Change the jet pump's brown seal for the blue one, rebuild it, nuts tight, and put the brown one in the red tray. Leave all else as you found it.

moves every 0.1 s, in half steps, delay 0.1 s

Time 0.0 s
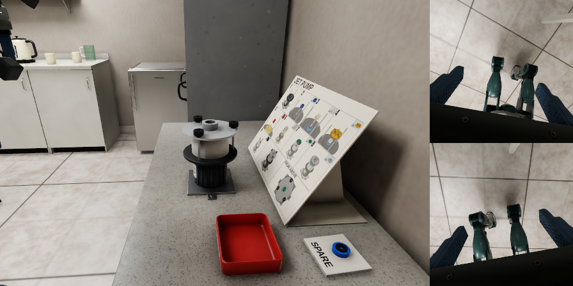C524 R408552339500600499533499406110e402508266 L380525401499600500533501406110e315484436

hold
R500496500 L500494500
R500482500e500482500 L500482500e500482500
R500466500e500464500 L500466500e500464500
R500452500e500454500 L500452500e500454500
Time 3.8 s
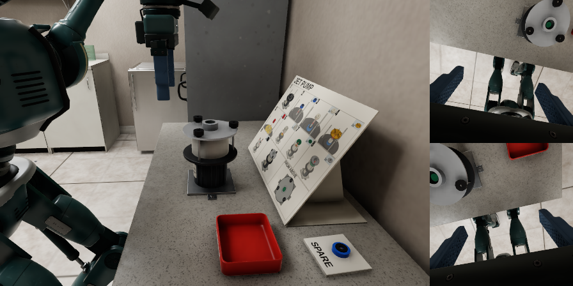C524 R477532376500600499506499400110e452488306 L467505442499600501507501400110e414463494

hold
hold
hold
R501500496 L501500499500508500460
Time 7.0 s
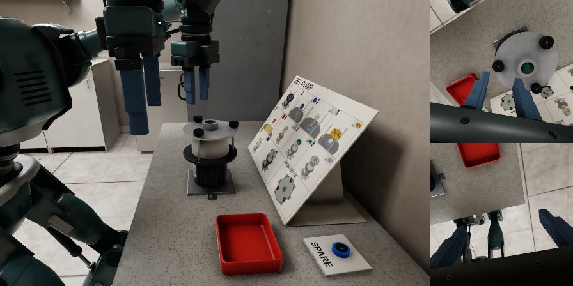C524 R476532335500600500506500400110e433499278 L488545399500600501559500581036e455496466

L501548499
L500516500
hold
hold
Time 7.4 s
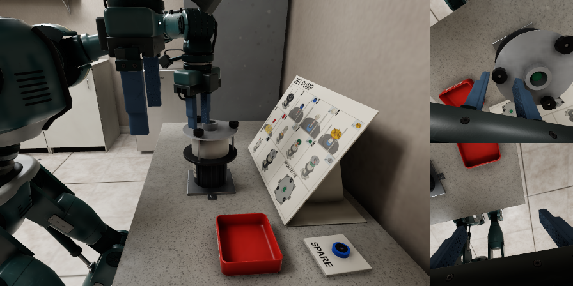C524 R476532335499600500506500400110e433499278 L489556398500600500559500581036e457502466

L500500500500514500500
L500502500500528500500
L500514497500526500500e500504500
L498526496500516500500
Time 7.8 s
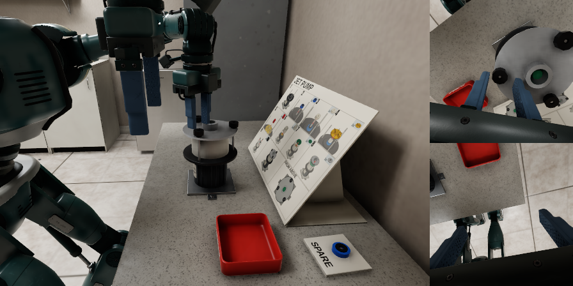C524 R476532335500600500506500400110e433499278 L489556398500600500566500575036e457503466

L498526496
L500520500
hold
L500502500
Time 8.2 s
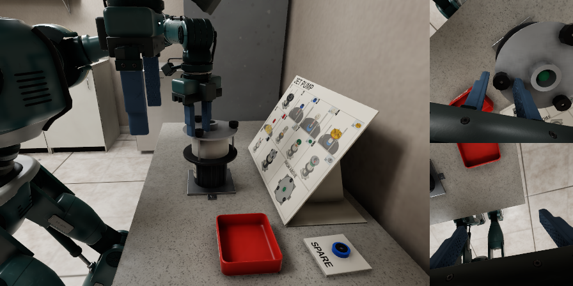C524 R476532335500600500506500400110e433499278 L488561397500600500572500570036e458504466

hold
L500500500500500500463
hold
hold
hold
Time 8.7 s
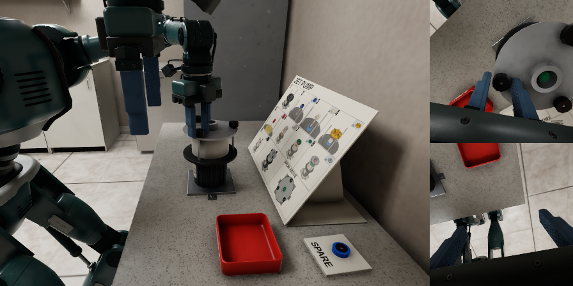C524 R476532335500600500506500400110e433499278 L488561397500600500572500570027e458505466

hold
hold
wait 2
L500500500499454499500
L500500500499408499500e497488500
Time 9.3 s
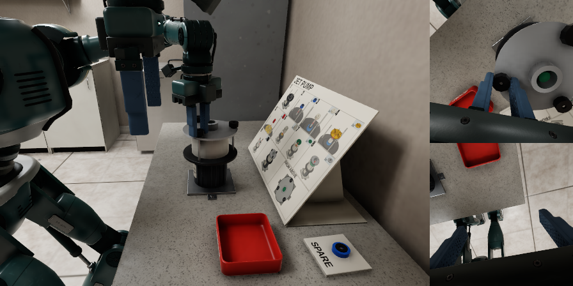C524 R476532335500600500506500400110e433499278 L488561397500600500569500572025e458505466

L500500500500388500500
L500500500500386500500e496484499
L500500500500386500500
L500500500499386501500e494480497
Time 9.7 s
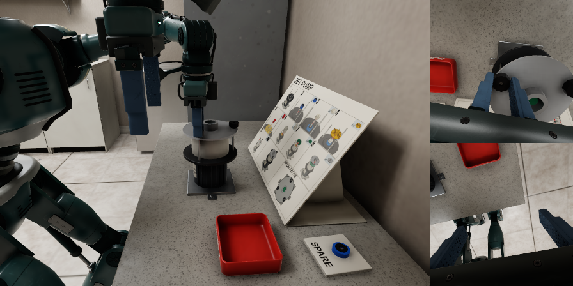C524 R476532335500600500506500400110e433499278 L488561397500600500484500599025e457501465

L500500500499386499500
L500500500499386499500
L501498501499388499500e494482497
L501498501499388499500
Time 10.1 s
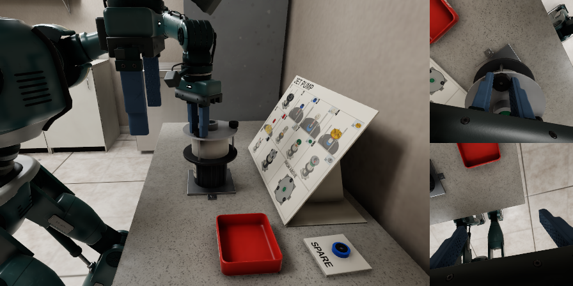C524 R476532335499600500506500400110e433499278 L488561397500600500422500563025e456499465

L501498501499386499500e494478495
L501498501499386499500
L503498500499386499500e491476492
L503498500499386499500
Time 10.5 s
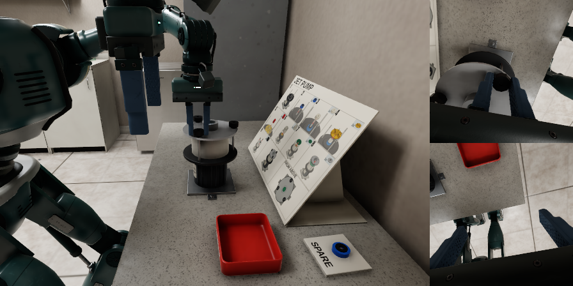C524 R476532335500600500506500400110e433499278 L488561397500600500401500485025e455494464

L503498500499386499500e491476492
L503498500499386499500
L503498500499386499500e489472488
L503498500499386499500
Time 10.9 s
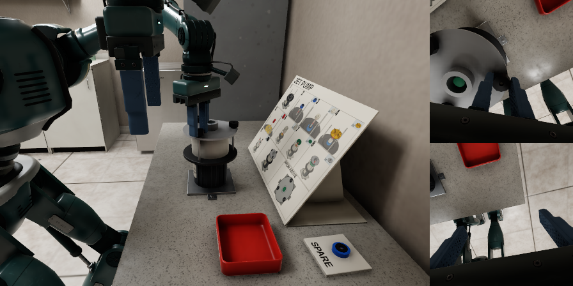C524 R476532335500600500506500400110e433499278 L488562397500600500445500416025e453490462

L503498500499386499500e486472485
L503498500499386499500
L503498500499386499500e485472484
L503498500499386499500
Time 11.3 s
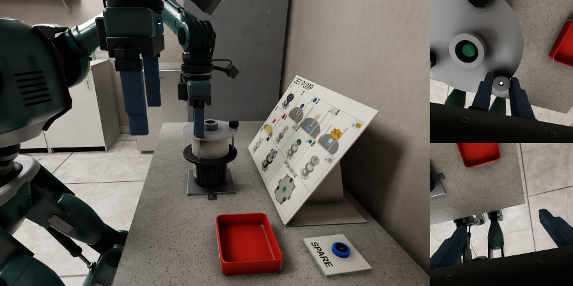C524 R476532335499600500506500400110e433499278 L488562397499600500526500403025e451484458

L503498500499386499500e493488493
L503498500499386499500e497498500
L503498500499388499500
L503498500499394499510
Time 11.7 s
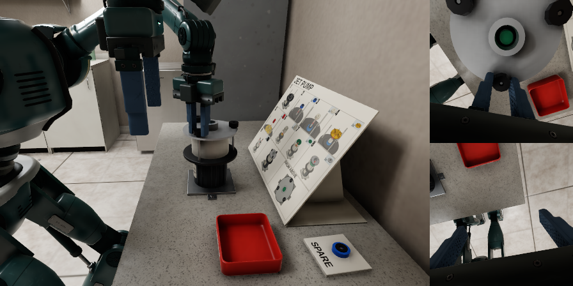C524 R476532335500600500506500400110e433499278 L488562397499600500593501464025e449481456

L503498500499432499508
L501498499499474499500
hold
L500500500500508500500
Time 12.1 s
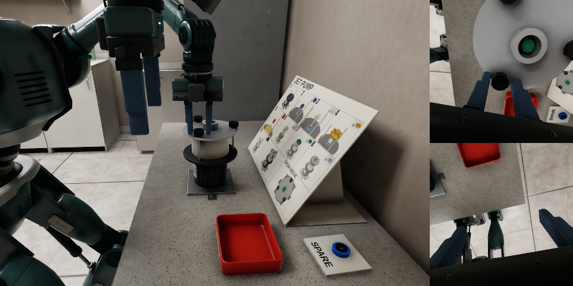C524 R476532335500600500506500400110e433499278 L489561397500600500600500494033e448479455

L499500501500548500500
L500502500501590499500
L500502500501610499500e515524519
L500502500500612500500
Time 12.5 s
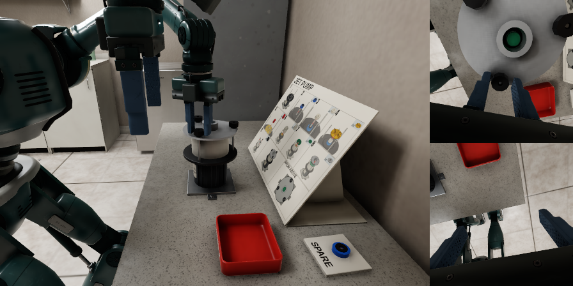C524 R476532335500600500506500400110e433499278 L489561397500600500588500452033e449482457

L499500501501614501500e512524516
L499500501501614501500
L500500500501614499500
L500502500500612500500e509522511
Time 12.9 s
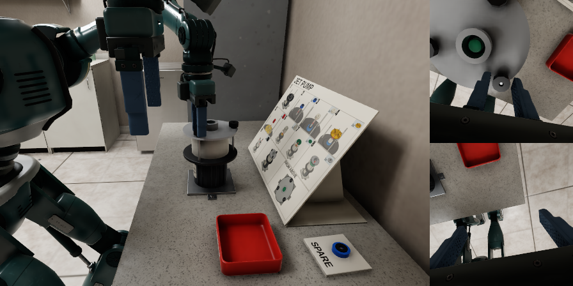C524 R476532335499600500506500400110e433499278 L489561397500600500512500401033e453489462

L499502499500614500500
L499500499500614500500
L500500500501614499500e507520507
L500500500501612499500
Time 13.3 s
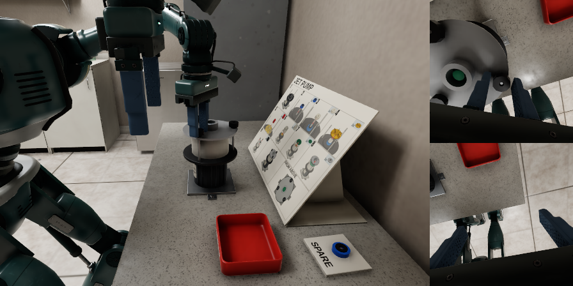C524 R476532335500600500506500400110e433499278 L489561397500600499435500424033e455494464

L500500500503614500500e507518501
L500502500501614501500
L500500500500614500500e506518505
L500500500500612500500
